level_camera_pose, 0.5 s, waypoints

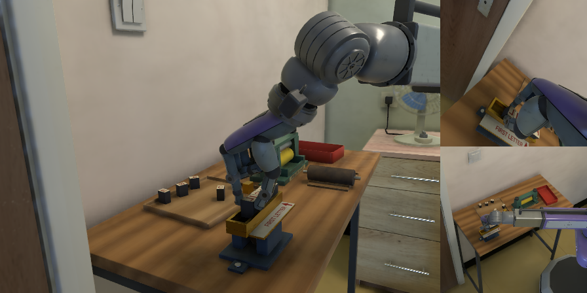R 33 195 473, 2 100 1, -85 2 53, 1, tips 16 32 122, 16 63 122, 7 32 70, -8 29 64, -17 31 57. Base. Camera 285, -1 24 97, 100 4 0
R508549368502600501415502553001t500500500i500500500m500500500r500500500l500500500 B500500500

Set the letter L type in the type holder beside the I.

R509549368500600502416499554000t502512496i501491498m500500501r500500499l501500501
